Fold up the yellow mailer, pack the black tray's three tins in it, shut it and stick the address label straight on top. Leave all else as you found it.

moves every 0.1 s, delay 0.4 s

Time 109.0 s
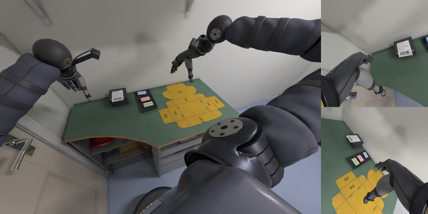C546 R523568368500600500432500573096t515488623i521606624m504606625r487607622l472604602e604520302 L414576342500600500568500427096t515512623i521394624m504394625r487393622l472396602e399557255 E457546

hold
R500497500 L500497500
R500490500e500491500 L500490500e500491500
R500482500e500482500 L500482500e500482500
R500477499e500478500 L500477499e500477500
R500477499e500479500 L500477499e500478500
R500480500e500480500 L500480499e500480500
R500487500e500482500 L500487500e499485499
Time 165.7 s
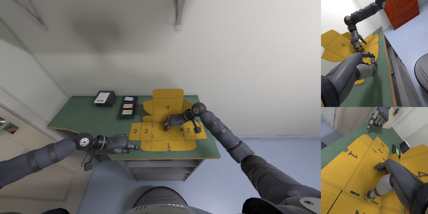C547 R519649339499600509400499501088t514495625i520598626m504599625r487601622l473600605e590616276 L453648306524597506406525476000t533422595i529390621m506460564r490462559l478463554e366583247 E498547

Rt501501501
hold
Rm500501500
Rt501500500
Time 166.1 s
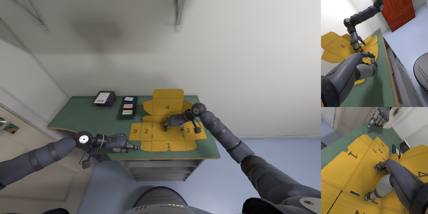C547 R519650339499600509400499501089t514495624i520599626m504599625r487601622l473600605e590616276 L453648306525597506406526479000t533422595i529390621m506460564r490462559l478463554e367584247 E498547

Ri501501500 L500502501
hold
hold
L503501502499499501500
L512500497498493503500
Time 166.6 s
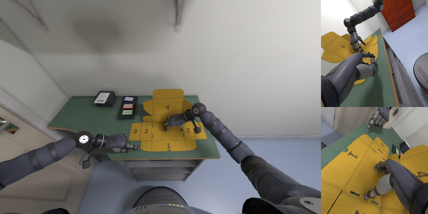C547 R519650339499600509400499501089t514495625i520599625m504599625r487601622l473600605e590616276 L453648306525597506406526479000t533422595i529390621m506460564r490462559l478463554e367584247 E498547

L523498493496487505500
L528496490495484506500e506514501
L531496490495482506500e512528498
L532496490494480506500e520539497
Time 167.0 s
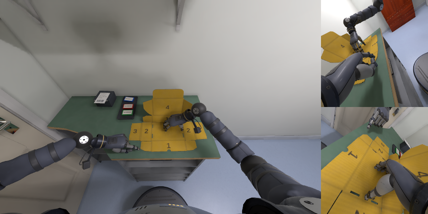C547 R519650339499600508400499501089t514495625i520599626m504599625r487601622l473600605e590616277 L453649306525597506406526479000t533422595i529390621m506460564r490462559l478463554e367584247 E498547

L533496490494479507500
L537496489494477509500
L541495488493474510500
L543495487493473510500
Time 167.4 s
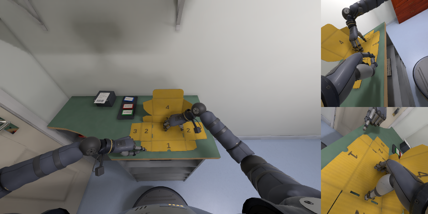C547 R519649339499600508400499501089t514495625i520599626m504599625r487601622l473600605e590616277 L464647301516599504411516457000t533422595i529390622m506460564r490462559l478463554e369589247 E498547

L541497487493474509500
L536501490494478508500
L527506494495483507500
L515511499497491504500
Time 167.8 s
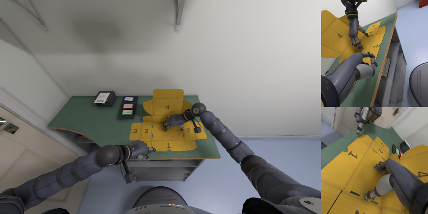C547 R519650339499600508400499501089t514495625i520599626m504599625r487601622l473600605e590616277 L479645295504600497430501429000t533422595i529390622m506460564r490462559l478463554e387612249 E498547

L505513503
L500512507
L499508510
L500504511
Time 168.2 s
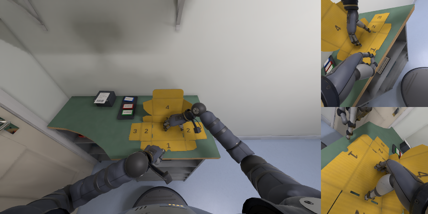C547 R519650339499600508400499501089t514495625i520599626m504599625r487601622l473600605e590616277 L493645289495599488458487410000t533422595i529390622m506460564r490462559l478463554e415629253 E498547

L500503510
L500503507
hold
Li499495498
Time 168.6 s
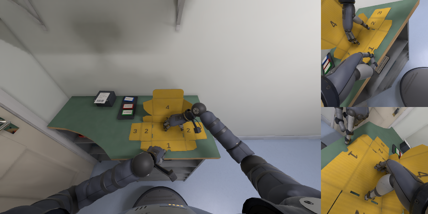C547 R519650339499600508400499501089t514495625i520599626m504599625r487601622l473600605e590616277 L495649291495599488460486409000t533422595i529390622m506460564r490462559l478463554e416629253 E498547

Li498494498
Li498493497
Li498492497
L499504504500499501500i498491497
L499505505503499499500i498492497
L499506506506499498500i498491497
L498507505508499497500i498489496
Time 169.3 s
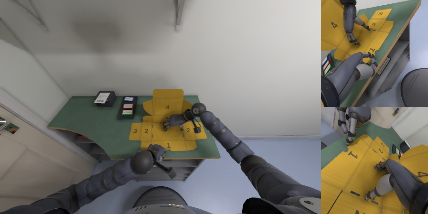C546 R519650339499600509400499502089t513495625i520599626m504599625r487601622l473600605e590616277 L495649293495599488459487409000t533422595i529395623m506460564r490462559l478463554e416629254 E498547

L498507505510499496500
L498507505511499496500i497487495
L499507506512498495500i497486495
L499506506512498495500
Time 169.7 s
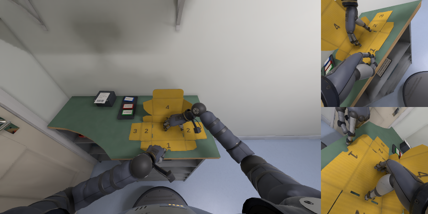C546 R519650339499600509400499502089t513495625i520599625m504599625r487601622l473600605e590616277 L495650293497600493459493409000t533422595i529396623m506460564r490462559l478463554e414629251 E498547

L499505506512499495500i497484494e486496486
L499505507513499495500e487495486
L499504507512498495500i497484493e490496486
Li498483493e496498491
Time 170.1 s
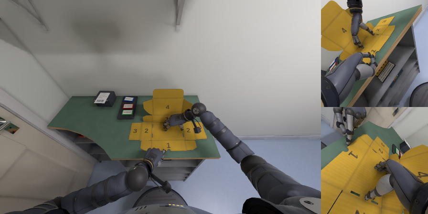C546 R519650339499600509400499502089t513495625i520599625m503599625r487601622l473600605e590616277 L495653293506599511459513409000t533422595i529396623m506460564r490462559l478463554e407627244 E498547

L500501506502499499500i498482492
Li498481492
Li499481491
L500499508502499499500i499480491
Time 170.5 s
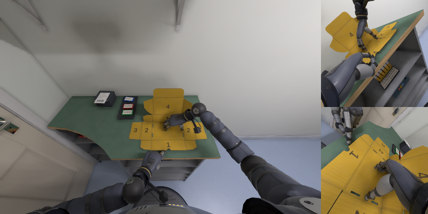C546 R519650339499600509400499502090t513494625i520600625m503599624r487601622l473600605e590616277 L495654293512595527461530413000t533422595i528395623m506460564r490462559l478463554e402625238 E498547

L499498510505500498500
L498497511508500497500i500479490
L499495512510500495500i500481490
L500494512511500495500i500481490
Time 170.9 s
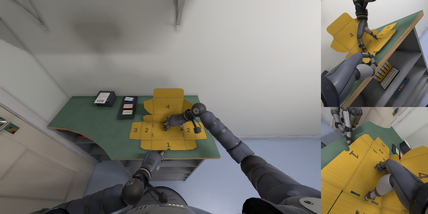C546 R519650340499600509400499502090t513494625i519600625m503599624r487601622l473600605e590616277 L495655293513595528461531413000t533422595i527394623m506460564r490462559l478463554e401625237 E498547

Li500484490
L501499506502499499500i501489493
Li501494495
Li501495496
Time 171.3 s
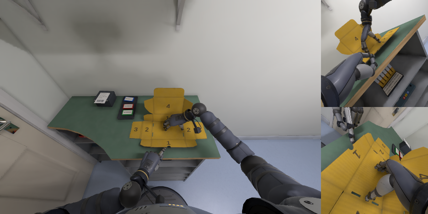C547 R520650340499600509400499502091t511494624i519600625m502599624r487601622l473600605e590616277 L494653295518590539462543418000t533422595i528384620m506460564r490462559l478463554e399624234 E498547

Li501497497
Li502497497
Li501497497
Li501498497
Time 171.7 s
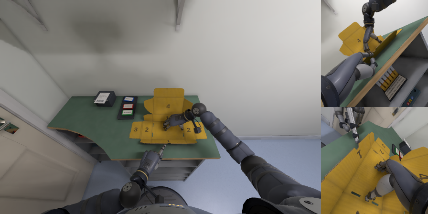C547 R519650339499600509400499502091t511494624i519600625m503599624r487601622l473600605e590616276 L494653297519588543463547420000t533422595i528378616m506460564r490462559l478463554e398623232 E498547

Li501499497
Li501498496
Li500496495
Li499497497
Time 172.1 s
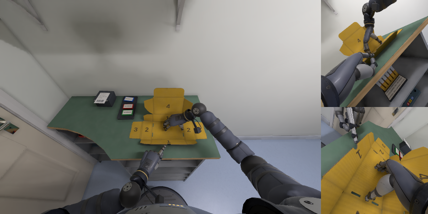C547 R519650339499600509400499502091t511494624i519600625m503599624r487601622l473600605e590616276 L494652297519588543463547420000t533422595i529382619m506460564r490462559l478463554e398623232 E498547

L500500504i499498498
L498500508499501500500i499499500
L497499513i498499500
L497497516498500500500i497498501
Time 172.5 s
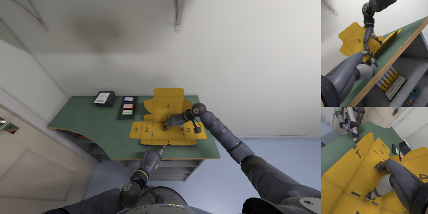C547 R519650339499600509400499502091t511494624i519600625m503599624r487601622l473600605e590616276 L494652297519588543463547420000t533422595i530385616m506460564r490462559l478463554e398623232 E498547

L498495517497500501500i496498501
L499492517496500502500i496498501
L500491514496499502500
L500494509i497497500
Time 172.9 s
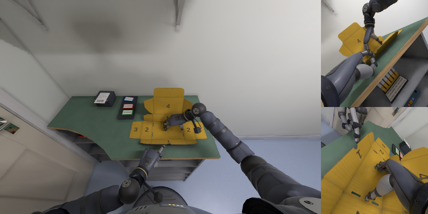C547 R519650340499600509400499502091t511494624i519600625m502599624r487601622l473600605e590616276 L494652299520588542461547421000t533422595i531388617m506460564r490462559l478463554e397623234 E498547

Li497498500
Li497497500
Li497498500
L499498506498499500500i497497500
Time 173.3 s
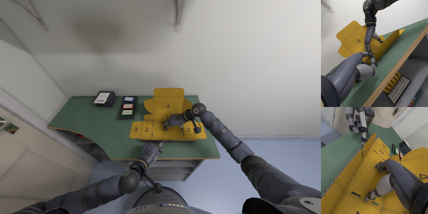C547 R519650339499600509400499502091t511494624i519600625m502599624r487601622l473600605e590616276 L493648304518591538460542419000t533422595i529391620m506460564r490462559l478463554e398622240 E498547

L499493513494499502500i498496499
L499488518490499505500i498494498e507499533
L499487521489499506500e510497538
L500489522489499506500
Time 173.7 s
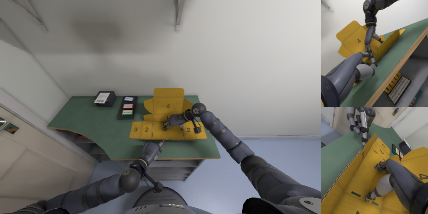C547 R519650339499600509400499502091t511494624i519600625m502599624r487601622l473600605e590616276 L493648304518591538460542419000t533422595i529391622m506460564r490462559l478463554e398623241 E498547

L500492523489499505500i498493497
L500495524489499505500
L500499525489499505500i499492497
L500502524491500504500
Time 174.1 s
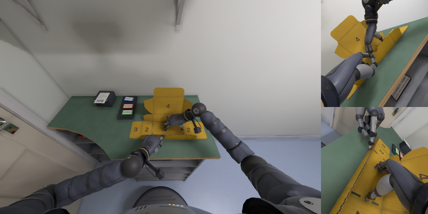C547 R519650339499600509400499502091t511494624i519600625m503599624r487601622l473600605e590616276 L493644310512596525458528414000t533422595i528392622m506460564r490462559l478463554e400622252 E498547

L500505519494500503500
L500505514
L499507510i499489495
L499507508499498501500i499486494
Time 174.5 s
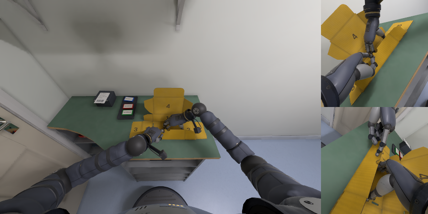C547 R519650339499600509400499502091t511494624i519600625m503599624r487601622l473600605e590616276 L493642318505599509456511411000t533422595i528392622m506460564r490462559l478463554e406620265 E498547

hold
Li499486495
Li499485494
Li498484494
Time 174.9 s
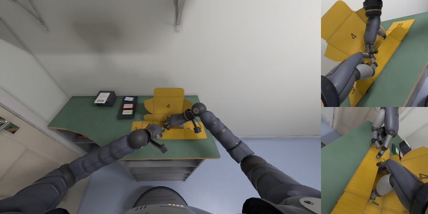C546 R520650340499600509400499503091t511494624i519600625m503600624r487601622l473600605e590616277 L493642321504600507455509411000t533422595i529397623m506460564r490462559l478463554e408619269 E498547

Li498483493
hold
Li498482493
Li498481492
Li498480492
hold
Li498479491
L499504504499498501500i498478490
L499501494503498500500i498478490
L499497486505498499500i499478489
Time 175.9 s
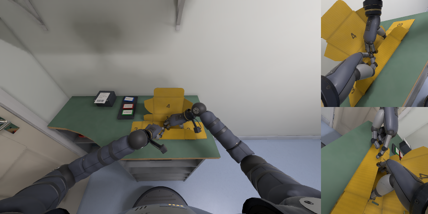C546 R520650340499600509400499503091t511494624i519600625m503600624r487601622l473600605e590616277 L493643321505600507455509411000t533422595i528396623m506460564r490462559l478463554e407619269 E498547

L500497480502499499500i500488493
L500499479i500496497e496502491
L500501481i502510506e497502492
L500504482i502514508e497503490
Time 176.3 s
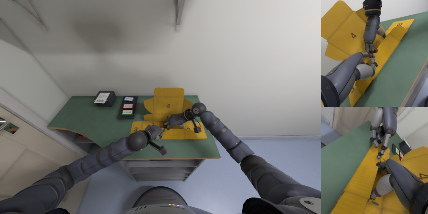C547 R519650339499600508400499502091t511494624i519600625m503599624r487601622l473600605e590616277 L493642319505599510456511411000t533422595i528381617m506460564r490462559l478463554e406619266 E498547

L500507484500500500500i502512507
L496508487500502500500i500510505
L486508491500508500500i500505502
L475507495501515499500i499507503
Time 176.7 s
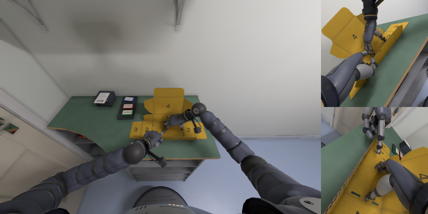C547 R519650339499600509400499502091t511494624i519600625m503599624r487601622l473600605e590616276 L493641310506599512457514411000t533422595i528373613m506460564r490462559l478463554e405621261 E498547

L463506499502523498500i499506502
L456505503502527497500i499507503
L454504506501528497500
L458503508501526497500i500505502
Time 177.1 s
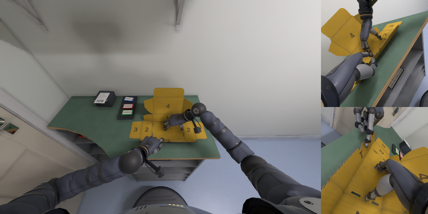C547 R519650339499600509400499502091t511494624i519600625m503599624r487601622l473600605e590616276 L490644304507599513452514413000t533422595i529386620m506460564r490462559l478463554e399619256 E498547

L469502509501520497500
L479502510501514498500e487464510
L482503510500512498500e493470513
L482504510500512499500i499501500e495475511
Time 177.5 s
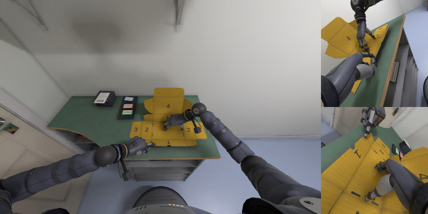C547 R520650339499600509400499502091t511493624i519600625m503599624r487601622l473600605e590616276 L473646303514598512424518437000t533422595i529390622m506460564r490462559l478463554e374596252 E498547

L482504510500512499500i499500500e499488506
L482505511500513499500e499498500
L482505511500514499500i499501500e501507497
L483504510500514498500
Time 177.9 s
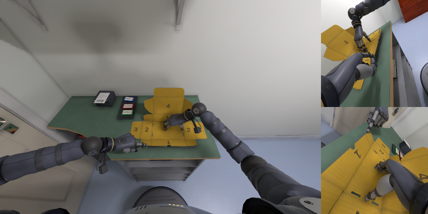C547 R519650339499600509400499502091t511493624i519600625m503599624r487601622l473600605e590616276 L462647306520597509412522458000t533422595i529393622m506460564r490462559l478463554e367578255 E498547

L488502507500510498500i500499499
L496500505500505499500i500498499
L500500502
hold
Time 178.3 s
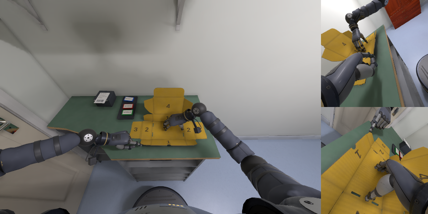C547 R519650339499600509400499502091t511493624i519600625m503599624r487601622l473600605e590616276 L454648310523597506406524475000t533422595i528392622m506460564r490462559l478463554e366576256 E498547

hold
L501501503
L504501511500504500500
L508501520501508500500
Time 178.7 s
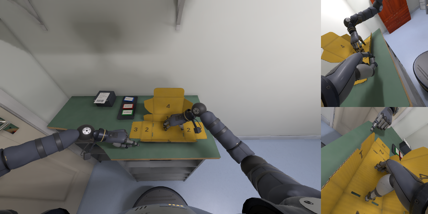C547 R519650339499600509400499502091t511493624i519600625m503599624r487601622l473600605e590616276 L451649312526597503405526484000t533422595i528391621m506460564r490462559l478463554e367578256 E498547

L514503523500507500500
L518504523
L517499525i500501501
L514493527
L516490526i500499500
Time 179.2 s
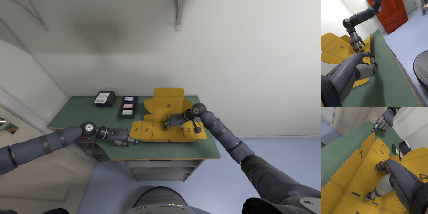C547 R519650339499600509400499502091t511493624i519600625m503599624r487601622l473600605e590616276 L453649316526597503404526490000t533422595i528391621m506460564r490462559l478463554e369580260 E498547

L521492522
L527497517i500497499e515501521
L530502511i500496499
L530508503
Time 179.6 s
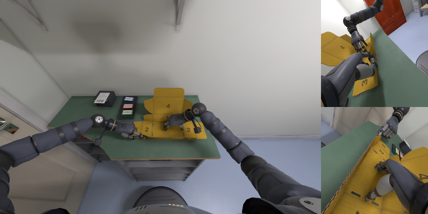C547 R519650339499600509400499502091t511493624i519600625m503599624r487601622l473600605e590616276 L460648326526597501404526493000t533422595i529392622m506460564r490462559l478463554e375584270 E498547

L526513498i500496498
L513513499500500502500i500496498
L499511504500500504500i500498499
L486506509500499506500
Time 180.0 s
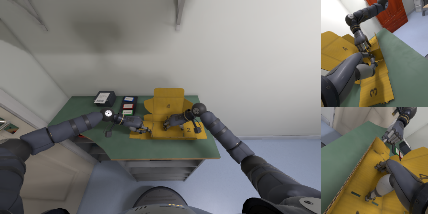C547 R519650339499600509400499502091t511493624i519600625m503599624r487601622l473600605e590616276 L470646333526597501404526493000t533422595i529392622m506460564r490462559l478463554e382585279 E498547

L480503510499500507500i500501500
L481504509500500507500
L487507506500500507500i500502501
L494511503499500505500
